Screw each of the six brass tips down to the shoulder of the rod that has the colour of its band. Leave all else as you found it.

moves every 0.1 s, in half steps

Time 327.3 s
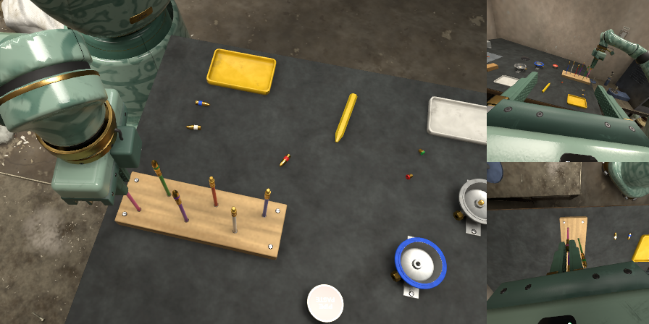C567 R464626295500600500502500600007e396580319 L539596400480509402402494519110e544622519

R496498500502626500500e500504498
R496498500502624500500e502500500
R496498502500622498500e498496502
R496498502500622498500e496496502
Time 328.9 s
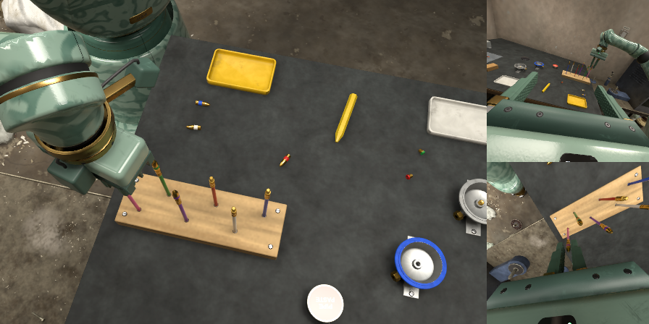C567 R464626295500600500594500466014e396579320 L539596400480509402402494519110e544622519

R498500500500378500500
R500500500498376500500
R498500500498376500500
R498498502498376502500
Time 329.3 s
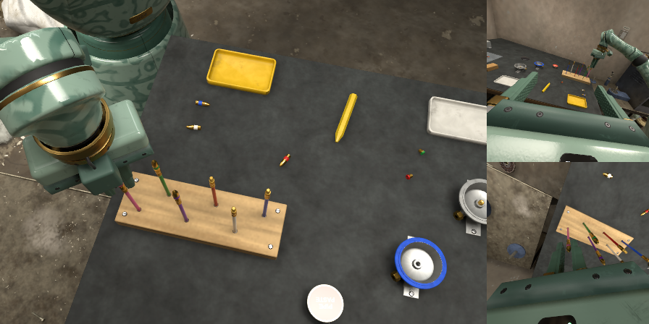C567 R464626295500600500586500552014e396586316 L539596400480509402402494519110e543622519

R500498502500376502500
R500500502500376502500
R500500500500376502500
R498500500498378500500
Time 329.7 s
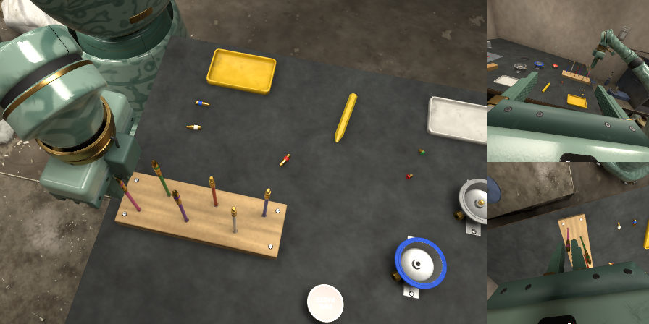C567 R464626295500600500513500599014e397593314 L539596400480509402402494519110e543622519

R500500502498376500500e504518494
R498500502498376502500e502506498
R500498502498376502500e502500500
R500498500500376500500e502498500
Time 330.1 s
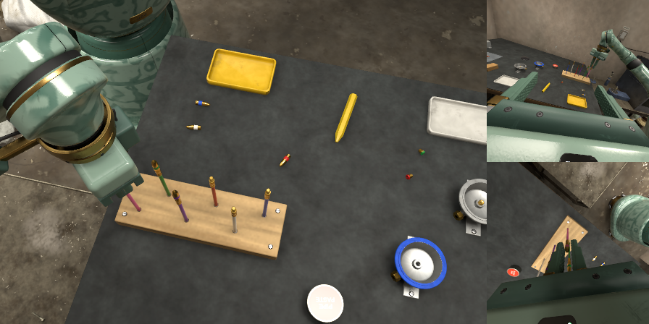C567 R464626295500600500430500572014e398596313 L539596400480509402402494519110e544622519

R500498500500376500500e500502500
R498498502498376500500e498500500
R498500502498376500500e498498500
R500498500498376500500e498502500
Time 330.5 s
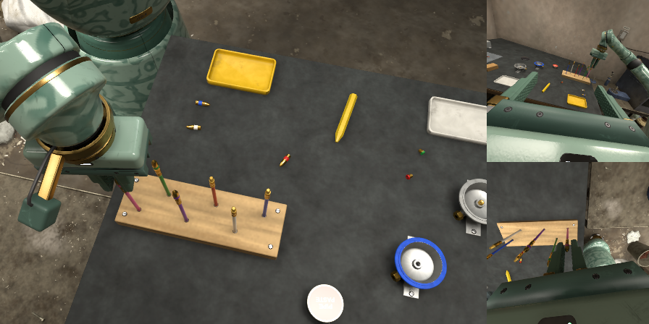C567 R464626295500600500400500491014e398596313 L539596400480509402402494519110e543622520

R500498500498376500500e500500500
R500500500498376500500e500498500
R498498502500376502500e502500500
R498498502500376502500e500502500
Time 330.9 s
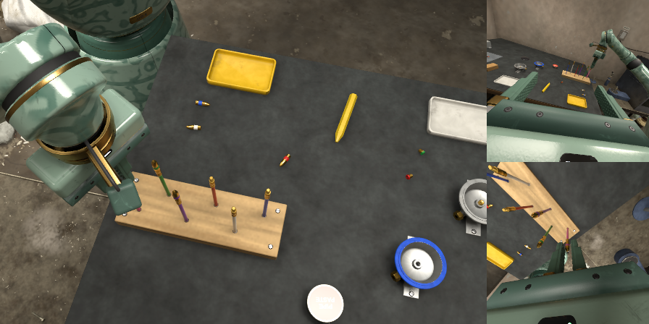C567 R464626295500600500444500417014e398596313 L539596400480509402402494519110e543622519

R500498500498384500500e500500500
R500498500500424500500
R498500502500472500500
hold
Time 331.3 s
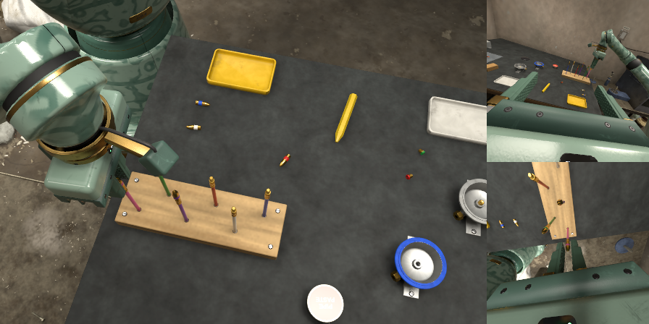C567 R464627295500600500486500401014e398596313 L539596400480509402402494519110e543622520

hold
R500498500500500500500
hold
R500498500500526500495
R498498500500574498500
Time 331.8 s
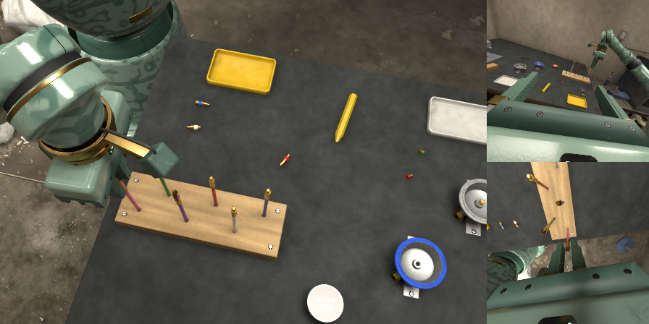C567 R464627295500600500480500402012e398596313 L539596400480509402402494519110e543622520

R498496500500610498496
R498498500500624500497
R498498500500624500500e493456518
R498498500500626500500
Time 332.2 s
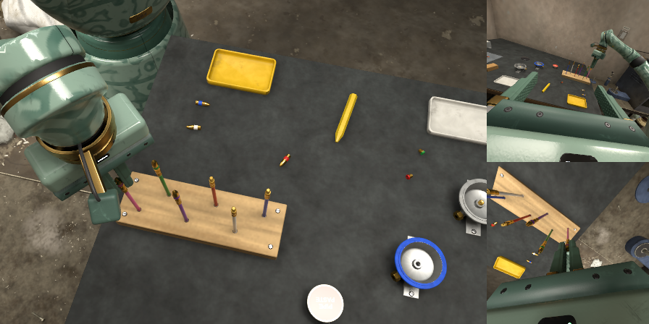C567 R464626295500600500414500449007e396589315 L539596400480509402402494519110e543622520

R498498498500626498500
R498498498502624500500
R498498498502622500500
R498498498500624500500e501474514
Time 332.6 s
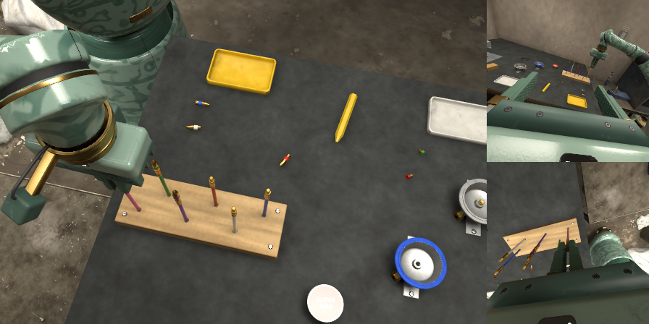C567 R464627295500600500406500535007e396581319 L539596400480509402402494519110e543622520

R496498498500626500500e502488506
R496498498500624500500e498498502
R496498500500626500500e500500500
R496498500500624500500e500500500
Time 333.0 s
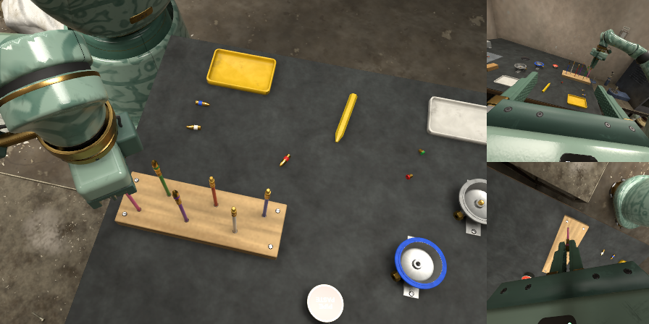C567 R464627295500600500469500595007e396580319 L539596400480509402402494519110e544622520

R496498500500624500500e500500500
R496498500500622498500e500498500
R496498500500626498500e498500500
R496498500502626500500e498502500
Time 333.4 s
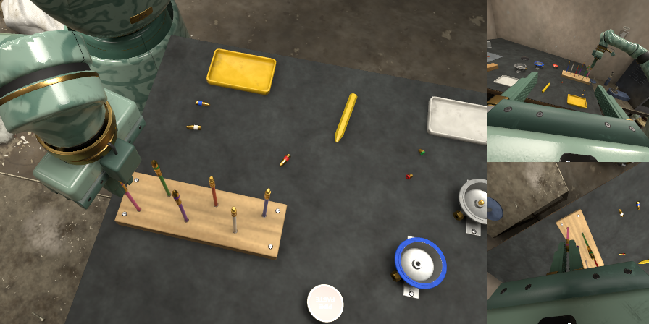C567 R464627295500600500556500583007e396580320 L539596400480509402402494519110e544622519

R496498500502622500500e500504498
R496498500500622500500e500500500
R496498502500624500500e502498500
R496498502500626500500e496502500
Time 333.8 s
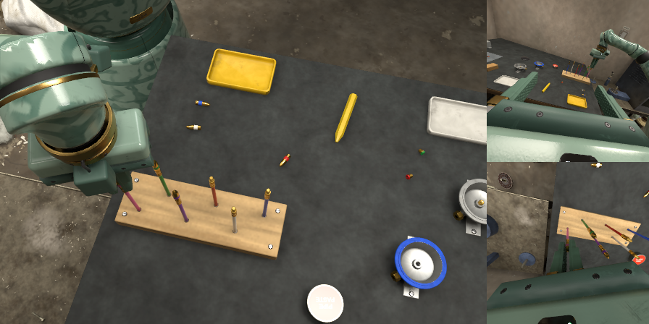C567 R464627295500600500598500521007e396580320 L539596400480509402402494519110e543622519

R498498502502626498500
R498498502502624498500
R498498502500598500500
R498498500500550500500
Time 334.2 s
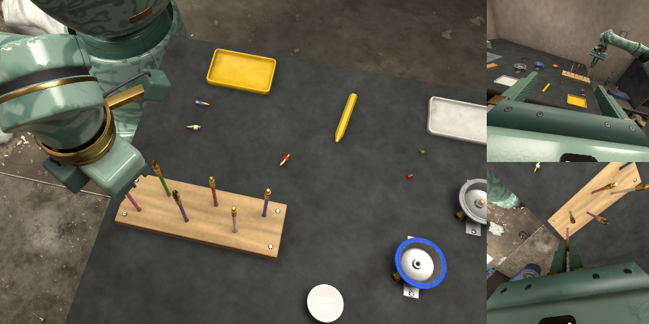C567 R464627295500600500574500432007e396576322 L539596400480509402402494519110e543622519

hold
hold
R498498500498452502507
R498498502498404502500
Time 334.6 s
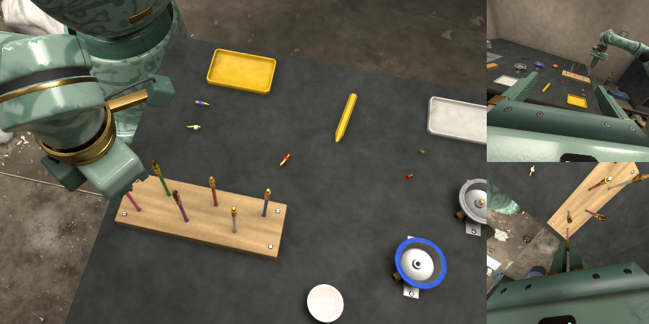C567 R464627295500600500577500437007e396577321 L539596400480509402402494519110e543622520

R498498502500382500500
R498498502500382500500
R498498502500382500500
R498498502500382502500
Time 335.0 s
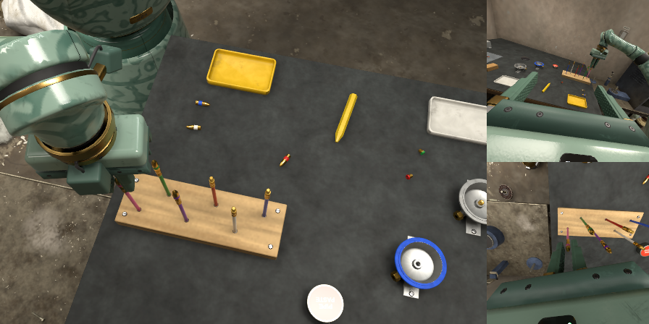C567 R464626295500600500599500517014e396584317 L539596400480509402402494519110e544622519

R498500500498384502500
R500500500498382500500e505540482
R500500502500380500500
R500500502500382502500
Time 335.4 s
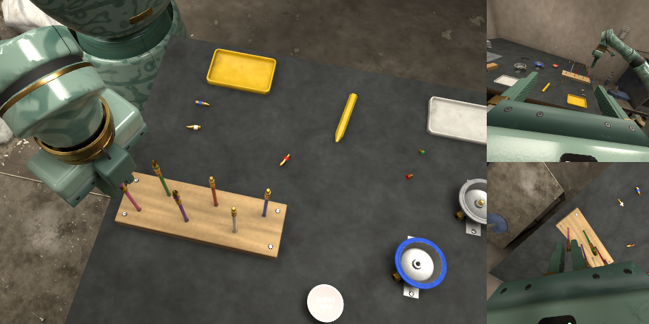C567 R464627295500600500552500585014e397592314 L539596400480509402402494519110e544622519

R500498502498384502500
R498498502498384500500e504518494
R498500500500384500500e502506498
R498500500500382502500e502502500
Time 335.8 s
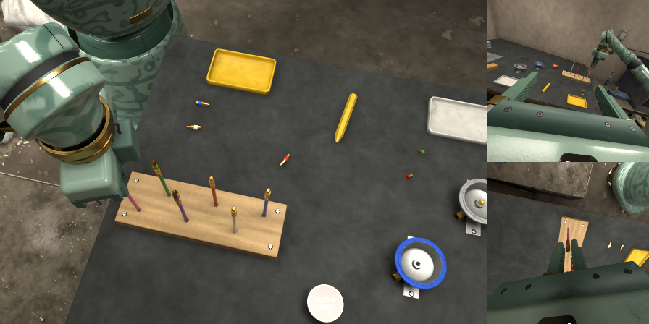C567 R464626295500600500470500596014e398596313 L539596400480509402402494519110e543622519

R500502502498382502500e502498500
R500500500498382500500e502502498
R500496500498384500500e500500500
R498498502500382500500e498502500
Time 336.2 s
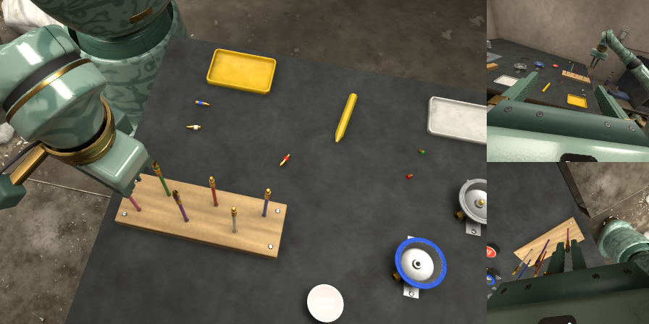C567 R464627295500600500408500540014e398596313 L539596400480509402402494519110e543622520

R500498502500382500500e502498500
R500500500498382500500e498500500
R500498500498384500500e500498500
R498498502498382500500e498500500
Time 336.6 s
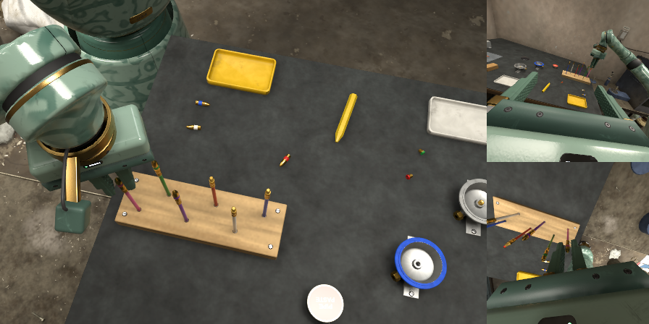C567 R464627295500600500409500458014e398596313 L539596400480509402402494519110e544622519

R498498502500380500500e500500500
R498498502500388500500
R500500500500428500500e502508498
R500500500
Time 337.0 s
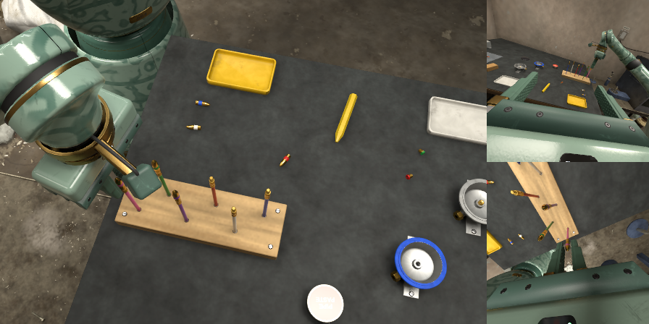C567 R464627295500600501461501408014e398597313 L539596400480509402402494519110e543622520

hold
hold
R500500502500548500495
R500500502500594500500
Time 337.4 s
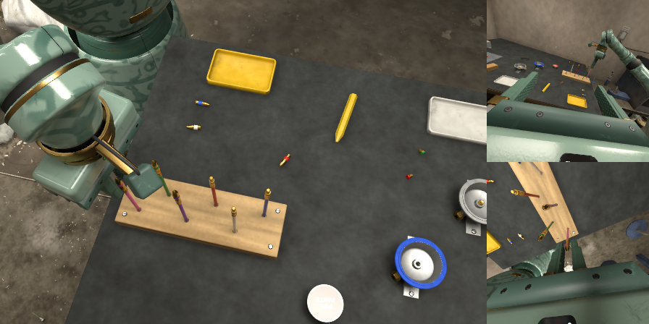C567 R464627295500600501451501413014e398596313 L539596400480509402402494519110e543622520

R498498502500614500495
R498498500500618500497
R498498500500618500500
R498498498500618500500
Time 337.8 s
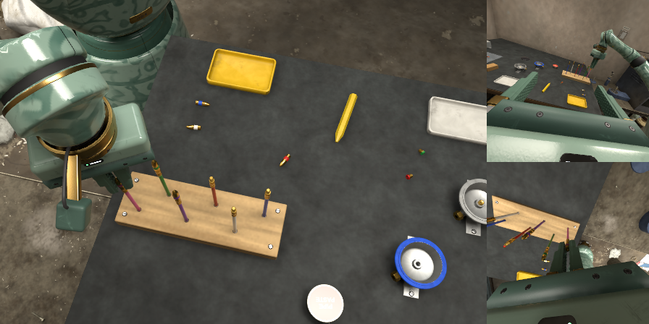C567 R464627295500600500402500479007e396589315 L539596400480509402402494519110e543622520

R498498498500616500500
R498498498500616500500
R496498498500620500500e499460520
R496498500500618500500e499472514
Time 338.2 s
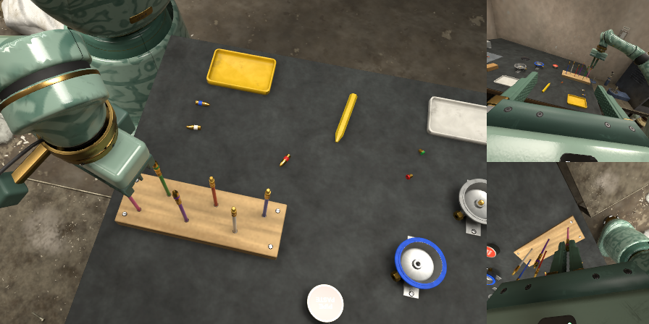C567 R464627295500600500420500560007e396582319 L539596400480509402402494519110e544622520

R496498500500618500500e500488506
R496498500502618500500e500500500
R496498500502618500500e498502500
R494498500500618500500e498504498
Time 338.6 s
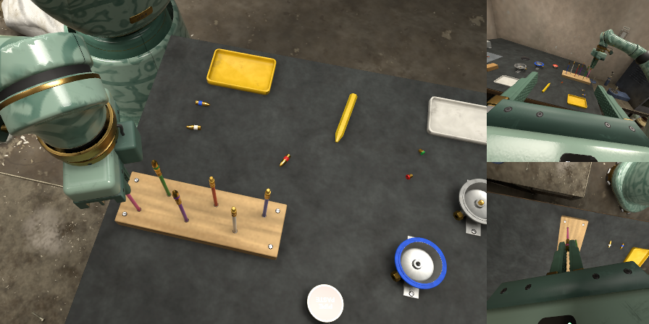C567 R464627295500600501493499600007e396580319 L539596400480509402402494519110e544622520

R494498502500616500500e498500500
R496498502502616500500e500496502
R498498502502616500500e502496502
R498498500500620500500e498498502
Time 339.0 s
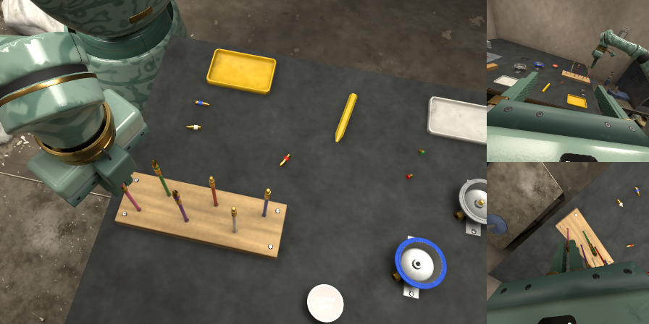C567 R464627295500600501570499572008e396580319 L539596400480509402402494519110e543622519

R498498498500618500500e500500500
R498498498500618500500e500500500
R498498500500620500500e498502500
R498498500500618500500e498502500
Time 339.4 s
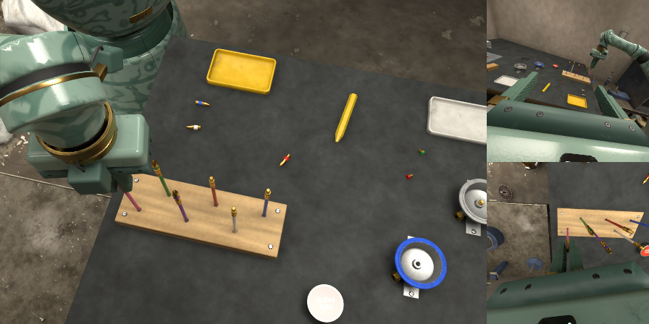C567 R464627295500600500600500495008e396580319 L539596400480509402402494519110e543622520

R498498500500618498500
R496498500500610498500
R498498502500570500500
R498498502
